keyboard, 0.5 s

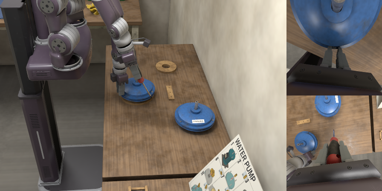R -10 778 1157, 33 94 3, 9 0 -100, 33. L -94 1022 1354, 0 100 0, 42 0 -91, 17. Base. Camera 1080, 1 61 79, 100 -2 0

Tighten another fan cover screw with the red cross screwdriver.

R> a2 r1 w7 k3 q10 j1 x31 L> d1 r15 w3 q1
